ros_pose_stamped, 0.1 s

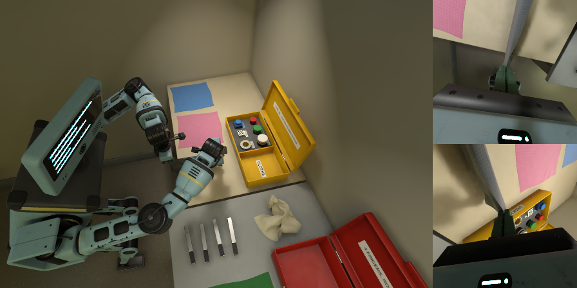R 699 44 932, 21 49 -84, 4 86 51, 2. L 481 54 932, 10 6 -99, -1 -100 -6, 2. Base. Camera 582 -547 1793, 11 60 -80, 98 -21 -3
right_pose: {position: {x: 0.6986, y: 0.0440, z: 0.9317}, orientation: {x: 0.049, y: 0.959, z: 0.262, w: 0.099}}
right_gripper: {position: 0.0019}
left_pose: {position: {x: 0.4809, y: 0.0543, z: 0.9323}, orientation: {x: -0.998, y: 0.006, z: -0.050, w: 0.032}}
left_gripper: {position: 0.0019}
base: {forward: 0.0000, left: 0.0000, turn_left: 0.000}

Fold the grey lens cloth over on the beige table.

right_pose: {position: {x: 0.6991, y: 0.0298, z: 0.9227}, orientation: {x: 0.050, y: 0.959, z: 0.262, w: 0.099}}
right_gripper: {position: 0.0000}
left_pose: {position: {x: 0.4814, y: 0.0401, z: 0.9243}, orientation: {x: -0.998, y: 0.006, z: -0.050, w: 0.036}}
left_gripper: {position: 0.0000}
